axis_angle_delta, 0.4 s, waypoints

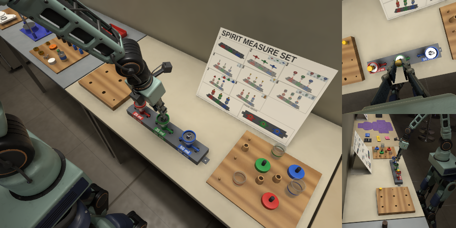R 408 -128 1005, 28 1 -96, -14 -99 -5, 20. Base. Camera 49 -462 1587, 49 38 -78, 55 -83 -6

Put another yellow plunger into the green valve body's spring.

position: 0.1 0.0 -1.7; gripper: 0.0
